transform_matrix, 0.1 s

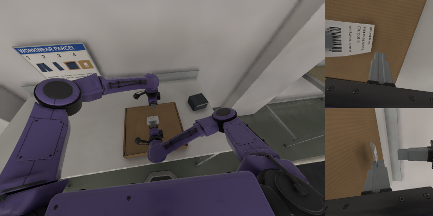R 435 19 148, 92 6 -38, 37 3 93, 0. L 544 10 176, 0 0 -100, 100 5 0, 0. Base. Head -6 54. Camera 123 -7 741, 58 -6 -81, -10 -100 0
right matrix: -0.068 0.374 0.925 0.435 0.998 0.029 0.062 0.019 -0.003 0.927 -0.375 0.148; gripper: 0.000
left matrix: -0.053 0.999 0.003 0.544 0.999 0.053 0.003 0.010 0.002 0.003 -1.000 0.176; gripper: 0.000
base: 0.000 0.000 0.000
head: -0.099 0.949

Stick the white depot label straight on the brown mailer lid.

right matrix: -0.068 0.374 0.925 0.435 0.998 0.029 0.062 0.019 -0.003 0.927 -0.375 0.141
left matrix: -0.052 0.999 0.003 0.544 0.999 0.052 0.003 0.010 0.003 0.003 -1.000 0.176
head: -0.101 0.949
